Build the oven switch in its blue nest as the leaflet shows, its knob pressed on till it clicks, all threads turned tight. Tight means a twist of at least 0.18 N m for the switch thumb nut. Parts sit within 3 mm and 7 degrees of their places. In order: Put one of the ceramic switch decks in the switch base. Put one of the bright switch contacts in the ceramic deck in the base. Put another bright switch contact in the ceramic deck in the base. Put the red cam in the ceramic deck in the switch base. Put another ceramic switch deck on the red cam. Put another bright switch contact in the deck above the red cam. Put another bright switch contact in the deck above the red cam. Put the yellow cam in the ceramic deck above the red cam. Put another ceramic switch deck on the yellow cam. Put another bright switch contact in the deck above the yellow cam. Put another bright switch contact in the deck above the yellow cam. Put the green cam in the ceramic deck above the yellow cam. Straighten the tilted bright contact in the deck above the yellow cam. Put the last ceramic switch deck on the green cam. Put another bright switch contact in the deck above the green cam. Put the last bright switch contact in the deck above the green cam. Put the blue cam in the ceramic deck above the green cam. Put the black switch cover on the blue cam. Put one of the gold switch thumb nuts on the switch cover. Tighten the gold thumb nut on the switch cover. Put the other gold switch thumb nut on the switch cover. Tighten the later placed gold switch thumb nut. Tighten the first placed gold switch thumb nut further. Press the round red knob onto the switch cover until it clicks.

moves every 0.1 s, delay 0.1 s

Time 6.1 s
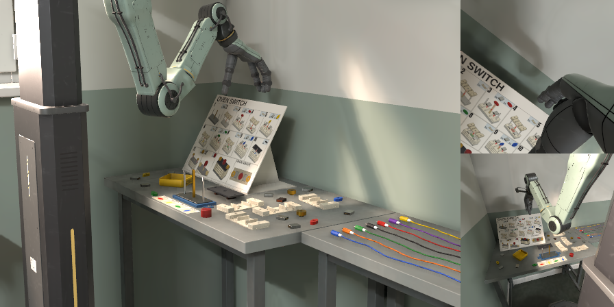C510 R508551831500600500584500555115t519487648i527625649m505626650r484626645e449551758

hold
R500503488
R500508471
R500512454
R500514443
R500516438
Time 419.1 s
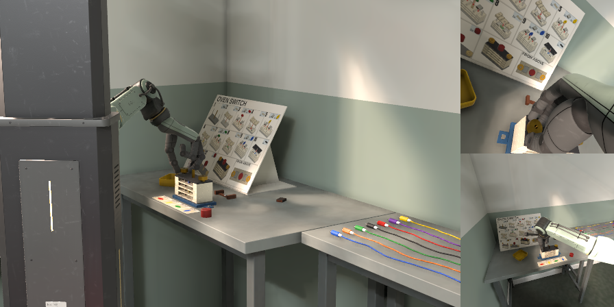C510 R463607788500600501599500516020t519536649i531574650m508576649r487550571e412557696

R499500501499542500500t503504499
R500500501499542501500t502504499
R500499501499528501500t501501500i500499500m500499500
R499499500499511501500t499500500i500501500m500501500
Rt500499500
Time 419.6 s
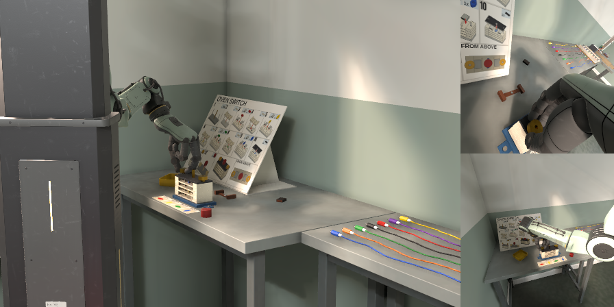C510 R463607788501600501586500449020t519536649i531574650m508576650r487550571e416554716

Rt500499500i500501500
R500500500t500498500i500501500m500501500
Rt500497500i500502500m500503500
Rt500498500i499502500
Rm500501500
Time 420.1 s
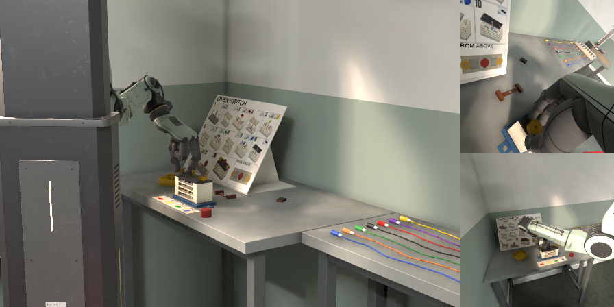C510 R463607788500600500585500448025t519534649i531577650m509579650r487550571e416553717

Ri500502500r500499503
Rr500499506
Rr500499506
Rt501500500r500499505
hold
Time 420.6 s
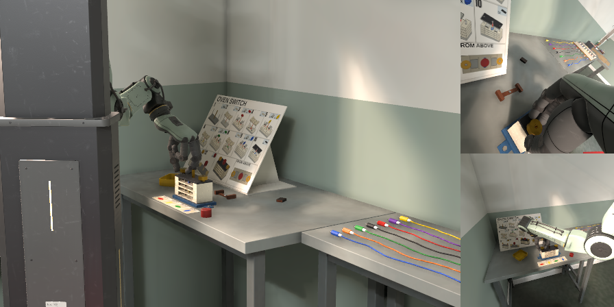C510 R463607788500600500585500448028t519533649i531580650m509580650r487549577e416553717

hold
R500500500500481500500t500498500i500501499m500502500r500500501
R500500500500462500500
R499500498501457500500
R499499498501459499500
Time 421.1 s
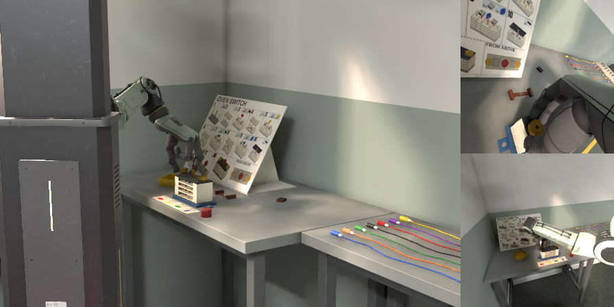C510 R463607789499600499598500481031t519531649i531580650m509581650r487548580e414555709

R500500499501461499500
R500501500501464500500
R500500499501468500500
R500499499501470500500
R500500499501471500500
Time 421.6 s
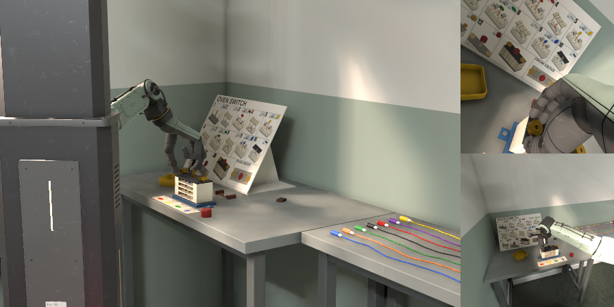C510 R463607788500600500588501547031t519531649i531581650m509582650r487548580e410558690

R501500499501472499500
R501500499500473499500
R501500500500473500500
R500500500501473501500
R500500500501473500500
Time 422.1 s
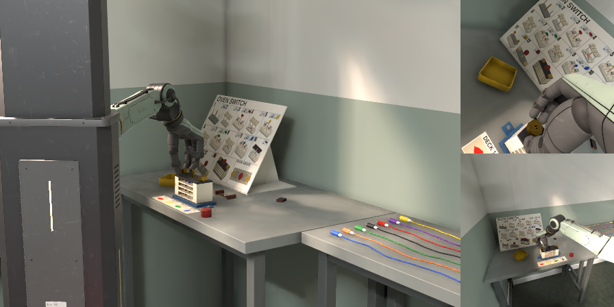C510 R463607788500600500552500585031t519531649i531581650m509582650r487548580e409558686

R501500500500473500500
R501500500500473500500
R500500500500473500500
R500500500500471500500
R501500499499468500500
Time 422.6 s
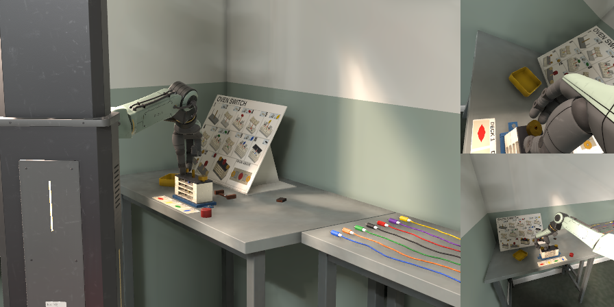C510 R463607788500600501503499600031t519531649i531581650m509582650r487548580e412558691

R501500500499466500500t500501500i500501500
R501500500499463501500t500504500i500497500m500496500
R501500500499459501500t500505500m500495500
R501500500499456500500t500505500i500496500m500495500
R500500501499454500500t500499500i500496500m500495500
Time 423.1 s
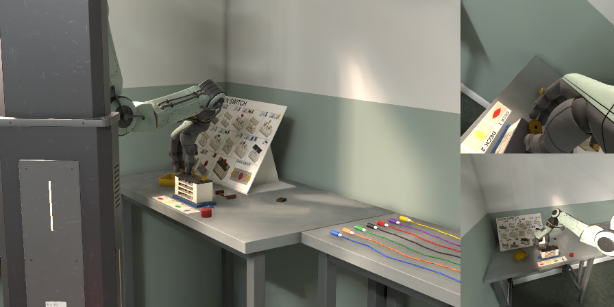C510 R464607788500600500437500578024t519534649i531578650m509578650r487548580e425555704

R500500501499455500500i500496500m500495500
R500500500499472501500i500501500m500495500
R500500500499493501500t500504500i499500500m500500499
R500500498499518500500t501507499i499499500m500500499r500500497
R500500498499537500500t500505499r500500496
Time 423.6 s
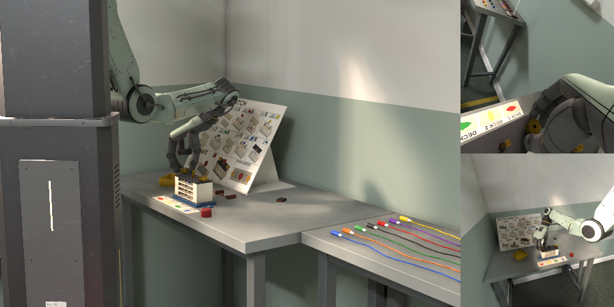C510 R464607789500600500409500541021t519535649i531577650m509573649r487548580e437549718

R499500498500545500500t501504499i500496499m499497499
R499500499500546499500t501504499r500500496
R499500500500544499500
R499500500501539500500r500501497
R499500499501536500500
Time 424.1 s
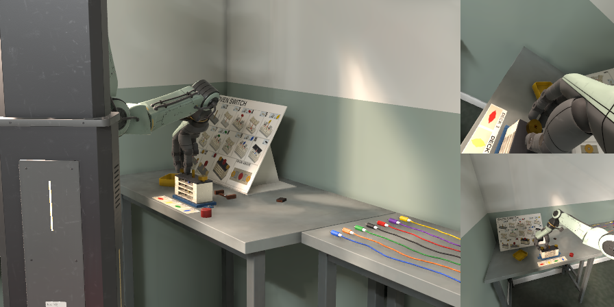C510 R464607788499600499467501594020t518536648i531576650m508573649r487548573e422556701

R499500499501535499500
R499499500501532499500r500501499
R499499500500529499500
R499499500500528499500
R499499500501528500500
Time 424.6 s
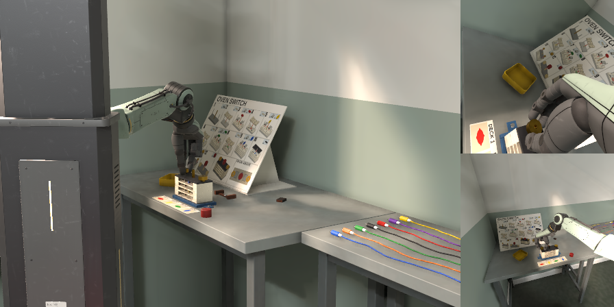C510 R463607788499600499526501597019t518536648i531576650m508574649r487550571e411558689

R499499500501527500500
R499499501500527499500
R499499501500527499500
R499499501500527499500
R499500501500528500500
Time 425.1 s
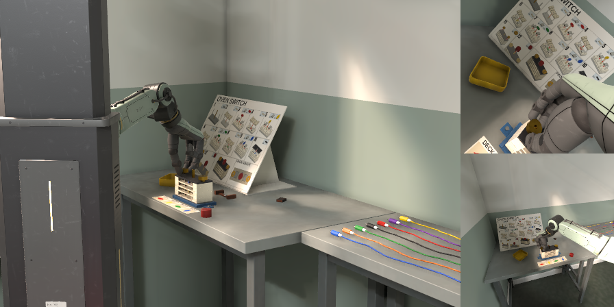C510 R463607788500600500570500572019t518536648i531576650m508574649r487550571e409558686

R499499501500529500500
R499499501500530499500
R499500501500531499500t503504499
R499499501500534500500
R499499502500537500500
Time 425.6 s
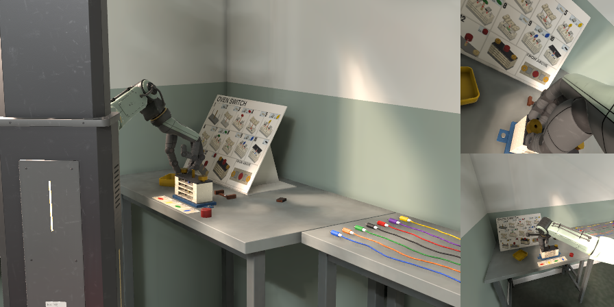C510 R463607788500600501597500523019t519536648i531576650m508574649r487550571e411558692

R499500502500540500500
R499499502499542500500
R500499502499543500500t501503500m500498500
R500499502499529500500t500501500i500499500m500499500
Rt500500499i500501500m500501500
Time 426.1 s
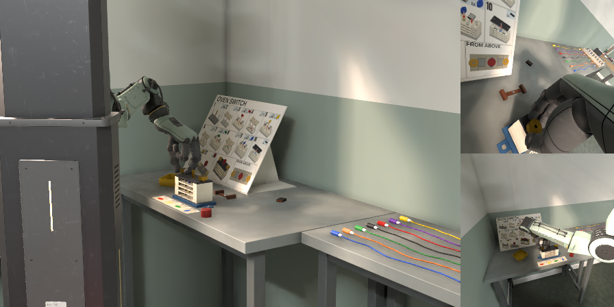C510 R463607788500600500587500451020t519536649i531576650m508574650r487550571e415554713

R499499501500502500500t501499500
Ri500501500
Rt500499500i500501500m500501500
Rt500498500i500502500m500502500
Rt500499500m500501499
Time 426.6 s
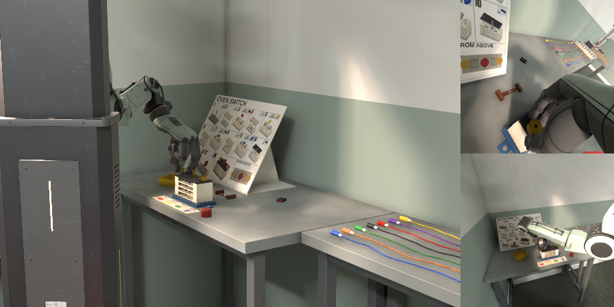C510 R463607788500600500585500448024t519534648i531578650m508576650r487550571e416553717

Rm500501499
hold
hold
R500500500500481500500t500499500i500501500m500501500
R500501500500461500500
R500500498500456500500i500501500
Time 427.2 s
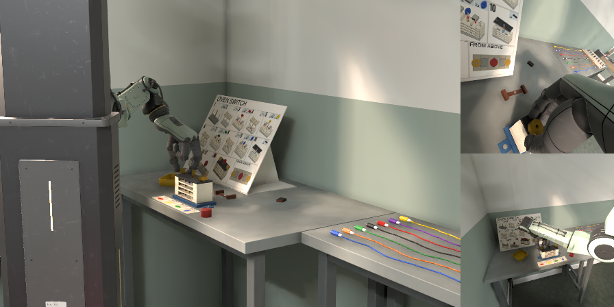C510 R463607789500600500594500465027t519533648i531580650m508579649r487550571e415554714

R500499498501460500500t500499500
R500500499501462499500m500501500r500499502
R500500500501464499500t500499500m500502501r500499505
R500500499501468500500r500499506
R500500499501470500500r500499505
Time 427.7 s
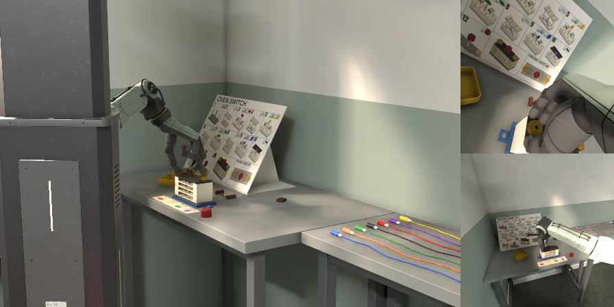C510 R463607788500600500593500537029t519532648i531581650m508580650r487549575e411558693

R500500499501471500500t500499500
R501500499501472500500r500500502
R501500499500473500500
R501500500500473500500
R500500500501473500500
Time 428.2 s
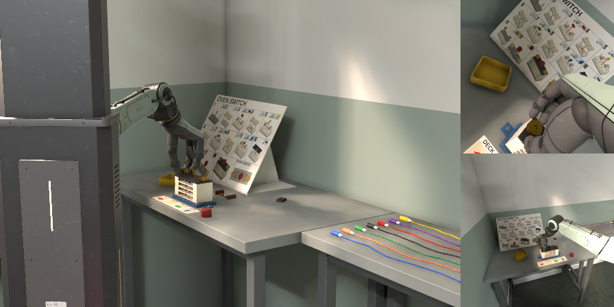C510 R463607788500600500561500579030t519531648i531581650m508581650r487548579e409558686

R500500500501473500500
R501499500500473500500
R501500500500473500500
R500501499500473500500
R500500500500470500500
